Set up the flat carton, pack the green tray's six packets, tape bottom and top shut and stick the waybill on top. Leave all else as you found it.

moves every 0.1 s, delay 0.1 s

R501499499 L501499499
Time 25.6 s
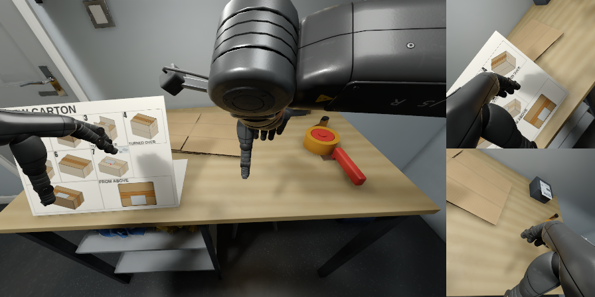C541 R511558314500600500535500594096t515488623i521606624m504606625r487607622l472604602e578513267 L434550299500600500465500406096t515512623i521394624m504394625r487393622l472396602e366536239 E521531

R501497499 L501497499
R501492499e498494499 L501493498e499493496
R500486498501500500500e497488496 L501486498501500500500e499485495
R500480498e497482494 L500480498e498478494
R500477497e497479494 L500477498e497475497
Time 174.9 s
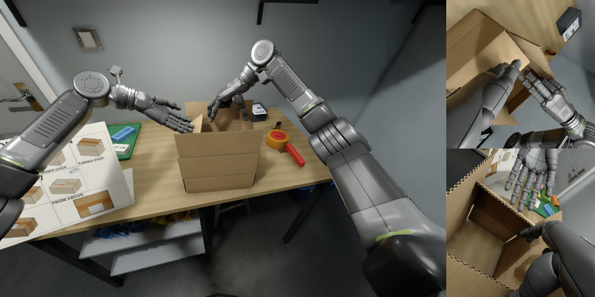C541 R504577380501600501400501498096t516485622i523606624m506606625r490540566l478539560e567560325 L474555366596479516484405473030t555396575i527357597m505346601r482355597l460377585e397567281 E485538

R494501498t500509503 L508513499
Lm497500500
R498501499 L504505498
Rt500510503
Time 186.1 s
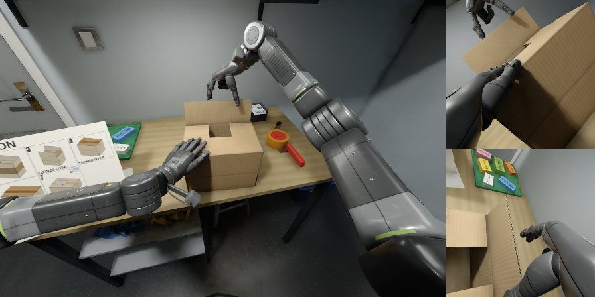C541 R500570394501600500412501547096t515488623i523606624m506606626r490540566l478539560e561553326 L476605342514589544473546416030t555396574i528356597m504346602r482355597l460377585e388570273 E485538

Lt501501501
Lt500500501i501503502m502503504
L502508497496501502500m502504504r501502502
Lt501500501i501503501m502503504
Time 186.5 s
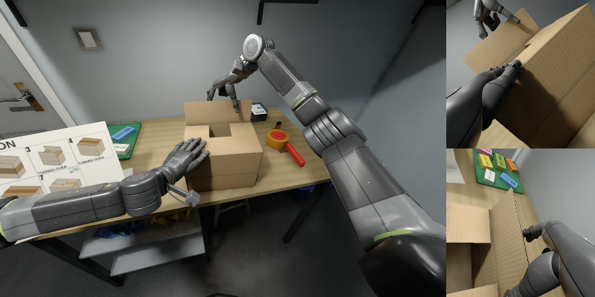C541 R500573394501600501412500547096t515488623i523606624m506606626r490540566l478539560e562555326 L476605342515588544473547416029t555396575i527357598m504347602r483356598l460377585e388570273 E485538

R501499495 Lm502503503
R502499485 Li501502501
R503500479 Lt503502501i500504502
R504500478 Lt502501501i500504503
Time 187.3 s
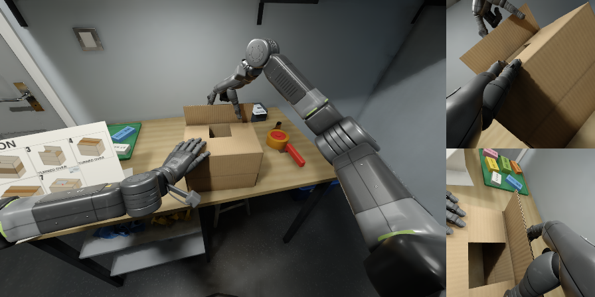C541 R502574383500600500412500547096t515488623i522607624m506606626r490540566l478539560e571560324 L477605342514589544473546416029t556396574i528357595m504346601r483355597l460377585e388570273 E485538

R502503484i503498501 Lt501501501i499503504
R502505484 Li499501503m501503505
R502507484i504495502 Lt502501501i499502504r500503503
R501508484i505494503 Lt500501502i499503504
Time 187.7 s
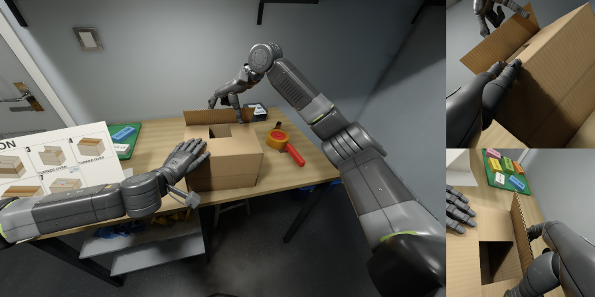C541 R502575379500600500412500548096t515488623i521610623m506606626r490540566l478539560e575562323 L477605341515588544473547416030t556396574i527357596m505346602r483355597l460377585e388570273 E485538

R501509485i505493503 Li499504505m501503503
R501510486i505492503 Lm500504504r501503504
R501512486i506492503 Lm500503503
R502513487i506492503 L501507500i500503503
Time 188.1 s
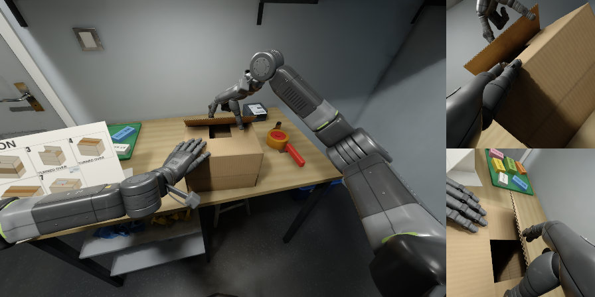C541 R503578374500600501412499548096t515488623i522609623m506606626r490540566l478539560e578565322 L477605341515588545472547416030t556396575i527357597m505347602r482356598l460377585e388570273 E485538

R501514488i506491503 Li500502503r501502503
R501514489i506491503
R501515490i506490503 Lt500501501
R501516492 Li500502502r501506506
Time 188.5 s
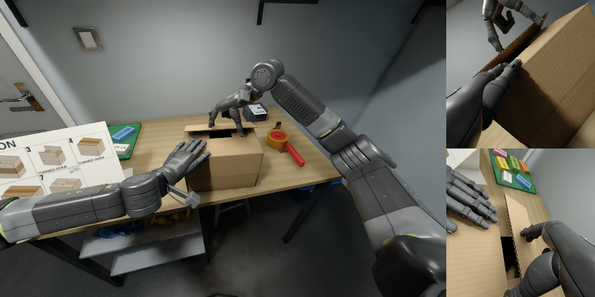C541 R503583370500600501412499548096t515488623i525607624m506606626r490540566l478539560e582568320 L477605342515588545472547416030t556396575i527356597m504347602r483355598l460377585e388570273 E485538

R501515494i503492503 L501504499i500503503
R501512497i501494502e504502498 L501500498t500500501r500502501
R501509498i500496501 L501497499t499500501i500502502r500502502
R500505499i500499500m501498500 L499495501t499500500r500501501
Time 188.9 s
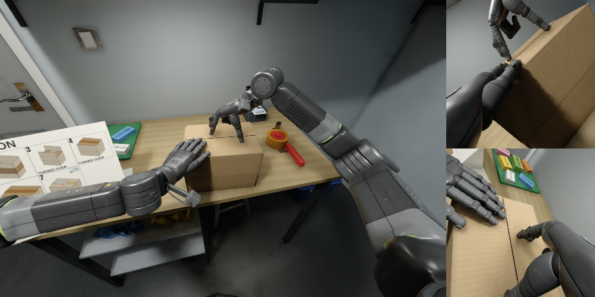C541 R503587368499600501412499547096t515488623i528599626m505608625r490540566l478539560e584570318 L477604341514589543472545415029t556397575i526358598m504347603r482356599l460377585e388569273 E485538

Ri500501500m501497501 L495494506497500501500t499499499m501502502r500501501
Ri499503499 L490495514497499501500
Ri499505499m502497501 L486497520i500499499m500501500r500499499
Ri498505498m502496501 L485498522498500501500i500498498m499500500r500498498e498489500
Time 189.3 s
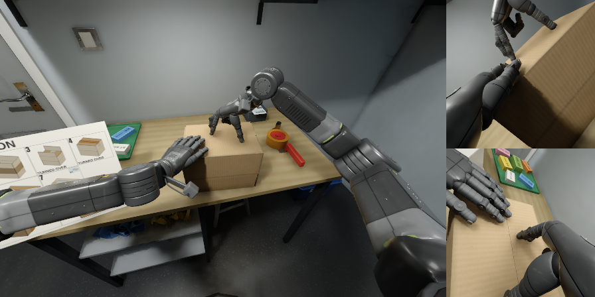C541 R503587368499600501412499547096t515487623i528600626m505608625r490540566l478539560e584570318 L474602346513590541472543414027t555396574i527358599m505349605r483357599l460377585e387566273 E485538

Rt499500500i497506498 L488500518m499498498e499492500
Ri496505498 L494504510i500499499m499499499e501498501
Rt499501500i498502499m502496501 L499509504m500499498
Rm502495501 L500511502m500499499
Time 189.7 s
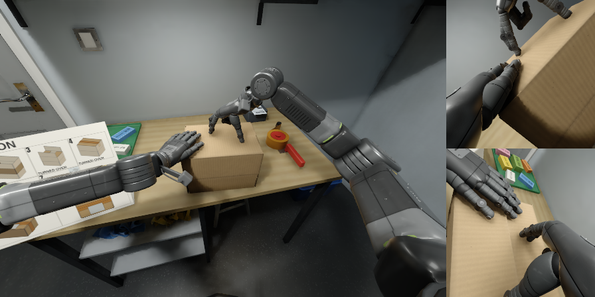C541 R503587368500600501412499547096t515487623i524606624m506608625r490540566l478539560e584570318 L471604351513591540472542414029t555396574i527356597m505347602r483355598l460377585e387564273 E485538

L499510502
Lt501501501
Lm500502503
Lr500502502
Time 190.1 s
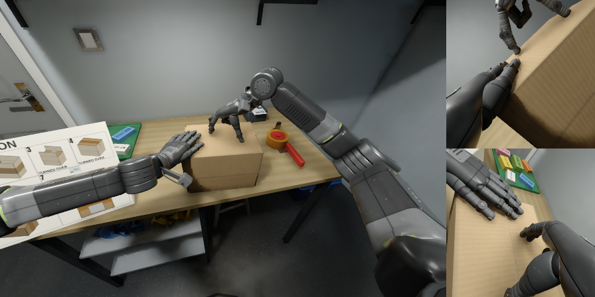C541 R503587369499600501412499547096t514488623i524606624m506607625r490540566l478539560e584570319 L471605352514590542472544415031t555395573i527355595m505345600r483354596l460377585e387567273 E485538

Rt501500500m502494502 Lm499503503
Lt500501502m499502502r499502503
Li500502502m499502502r499502503
Rt501500500m501494502 Lt500502503m499503504r499503503
Li500503503m499504504r499501501
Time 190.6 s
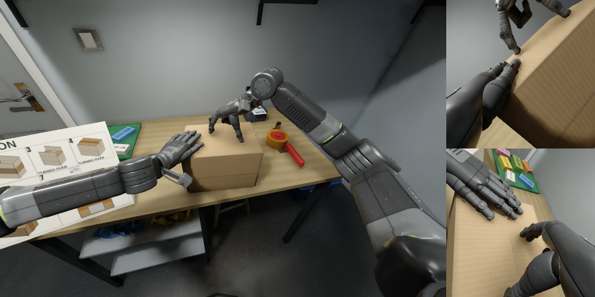C541 R503587369499600501412499547096t515489623i524606624m507607625r490540566l478539560e584571319 L471605352514590542472544415030t555395574i527355595m504345600r482354597l460377585e387567273 E485538

Lm500504505r500501501
Rt501499499 Li499503503r500503503
Lr500503503
Rt501498498m501493501 Lt500501502i499503503r500503503
Rt500500501 Li499503504m499504504
Li499502503
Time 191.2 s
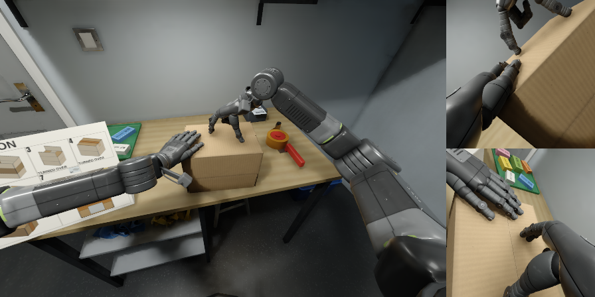C541 R503587369499600501412498547096t516487621i524606624m507607625r490540566l478539560e584571319 L471604352514590542472544415030t555396574i527357596m504346601r482355597l460377585e387567273 E485538

Lt500501502i499503504m499503503
Lm499504504
R500503499 Lm500504504
R500493499 Li500503503
R500480499t499502500 Lt501501501
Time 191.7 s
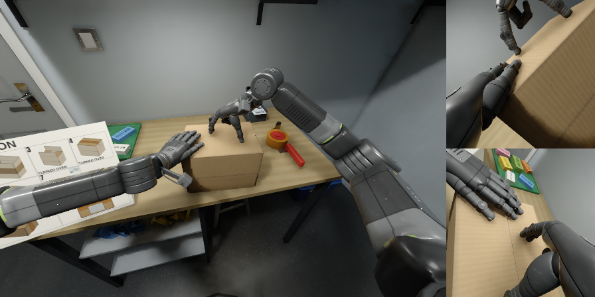C541 R503587368499600501412499547096t515487623i524606624m507606625r490540566l478539560e584570319 L471604352514590542472544415030t556396575i526356597m504347601r482355597l460377585e387567273 E485538

R500468500t500501500m500498500 L499508499r500503503
R500464500m499504499 Lm500504505
R499475500t500499500m499505499
R499488499m499504499 Lr500503504
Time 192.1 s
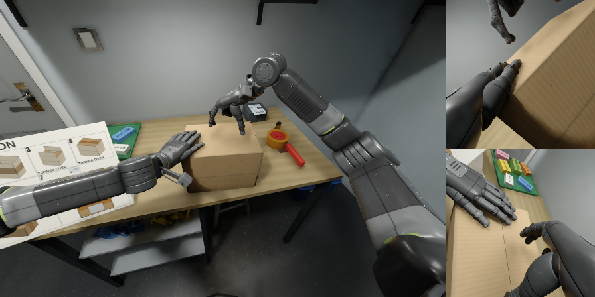C541 R503577368500600500412500547096t515488623i524606624m507602626r490540566l478539560e582565320 L471604352514590542472544415030t556396575i527356596m504346601r482355597l460377585e387567273 E485538

hold
R500499500m500501500 Li500503504
Rm500501500 Lm500505505r501503504
hold
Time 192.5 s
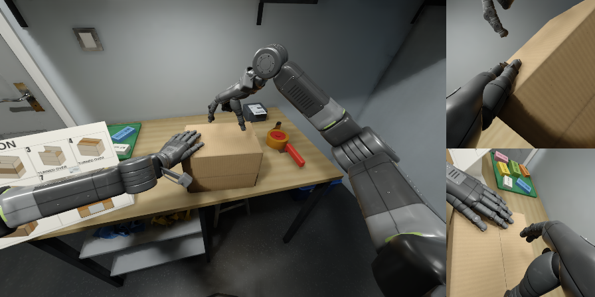C541 R503574368500600500412501547096t515488623i524606624m506606625r490540566l478539560e581564321 L471604352514590542472544415030t556396575i527356597m504346602r482355598l460377585e387567273 E485538

Ri499500500r500500503l501500500 Li500503503r501502503
Ri498500500m499500500r500499521l502496510
Rm498500500r498522548l500507535 Lr500502502
Ri498500500m498500500r497554552l495538547 Lr500503503
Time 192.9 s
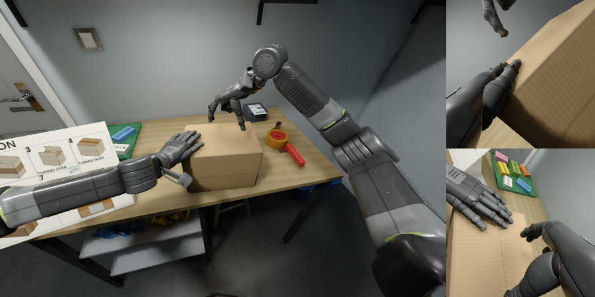C541 R503575368500600500412500547096t515488623i522606624m505606625r490540590l480535573e581564321 L471604353514590542472544415030t556396574i527356597m504347602r483355598l460377585e387567273 E485538

Rr498566532l491566531 Lr500502502
Rr500541509l493552510
Rr501518498l498528495 Lt500501501r500502501
Rr500507499l500510495 Lr500502501
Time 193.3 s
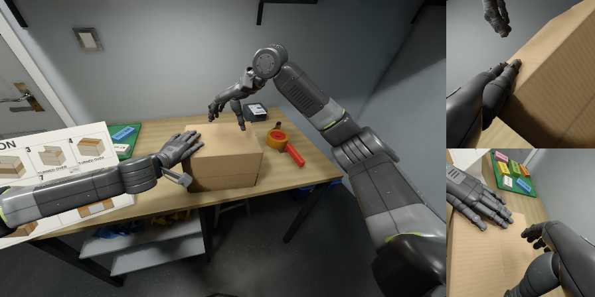C541 R503575368501600500412501547096t515488623i521606624m504606625r488601623l472596606e581564321 L471604353514589543472545415029t556396574i527357597m504347602r483356599l460377585e387567273 E485538

R505500501500503501500r500506499l500507496 Lr500502501
R514502505500511502500l500506497 Lr500502500
R523504509499517502500 Lt499501501
R526504510498520503500 Lr500501499
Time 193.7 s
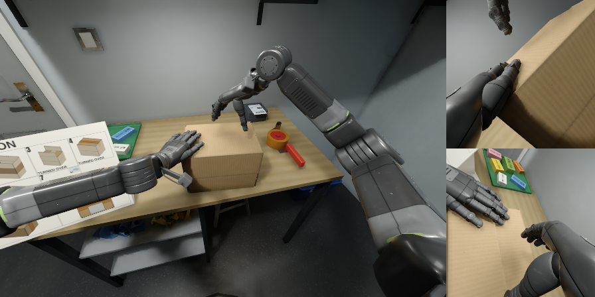C541 R508576370499600499418499557096t515488623i521606624m504606625r488607622l472603603e585565319 L471604353514590542472544415029t555396574i527357597m505347602r483356597l460377585e387567273 E485538

R526503511498520503500 Lt502501502i499503503r500502500
R526503511498520503500 Lt504502502
R526504510498520503500 Lt503502502
R525504510499520503500 Lt500501502r499500500
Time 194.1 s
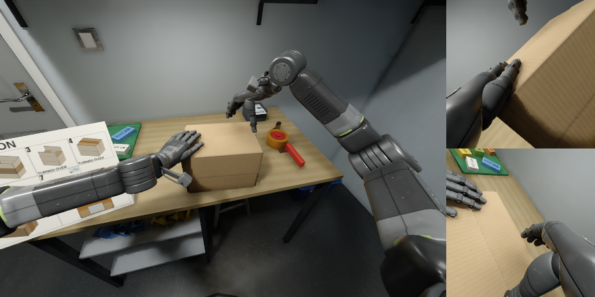C541 R517577374494600498434498575096t515488623i521606624m504606625r488607622l472604603e590566317 L471604353514590542472544415029t556396574i527357597m504347602r483356596l460377585e387567273 E485538

R525504510499520503500 Li499503504
R526505511498520502500 Lm499504506r500501502
R526504511498521502500
R525504510498520503500e513497492 Lm500505506
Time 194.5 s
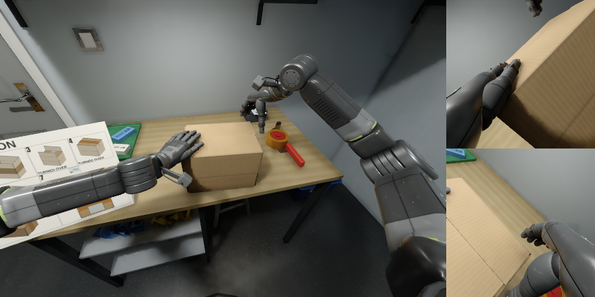C541 R527579379490599498458498591096t515488623i521606624m504606625r488607622l472604603e596567313 L471604352514590542472544415030t555396574i526356596m504346601r482356596l460377585e387567273 E485538

R525504510499520503500e512498492 Li500503504m500504505r500502503
R526504510499520503500 Lm500505506r500502503
R526504510499520503500 Lt501502502i501502502m500505505r500502504
R525504510499520503500 Li501503503r500502503
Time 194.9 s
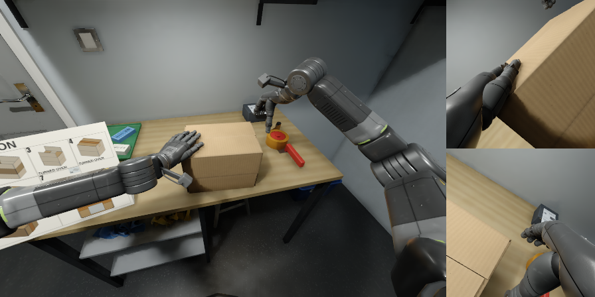C541 R538581383484599500488498599096t515488623i521606624m504606625r488607622l472604603e601567310 L470605353514590542472544415030t555396575i526356597m504346602r482356597l460377585e387567273 E485538

R525504510500521502500t500504501i500496502m500496500r500496500l500498501 Lr501502503
R525504510500521502500t500507502i500492502m500498500 Lt500501501m501504504r500501501
R525505510501520503500t500501500i500494501r500499500
R526505510501520503500t500503500i500496500m500495500r500496500l499498501 Lt501500500m500503503r500500501
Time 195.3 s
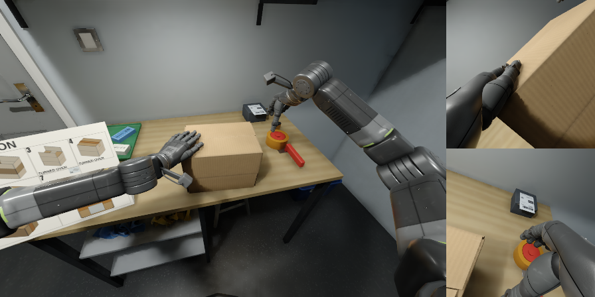C541 R549583388481598505516499599094t515492624i521599626m504604625r488603622l473600605e603568308 L470604353514589543472545415029t554397575i527357598m504348603r482356598l460377585e387567273 E485538

R526504510502520503500t500505500i500496500r500495500l499496502 Lt502500500i500502501
R525503510502520502500t500507500m500495500 Li500502501m500503502r500500501
R524504510502520502500t500506500i500495500m500495500r500496500l500496502 Lt502501500i500502500m500503502
R524504510502520502500t500506500i500496500m500495500r500495500
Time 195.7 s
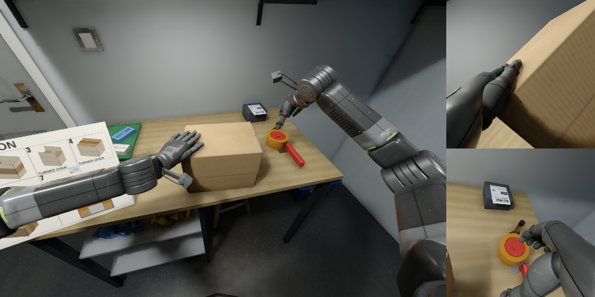C541 R559585392479597512542497591082t515499624i521594626m504598625r488598622l472594607e605569306 L470604353514589543472545415030t556396575i527357598m504347603r482355598l460377585e387567273 E485538

R525504510502521503500t500506500i500496500m500491500r500491500l500495502 Li501501499m501503501r500500499
R525503509502521503500t500506500i500496500m500495500r500495500 Lt501501501i500502501m501503501r500501501
R525504509502520503500t500506500i500492500m500492500r500493500l500495501e500499501 Lt500500501i500503501r500500499
R524505509502520502500t500506500i500496500l500496500e499497502 Li500502501m500501500r500501501
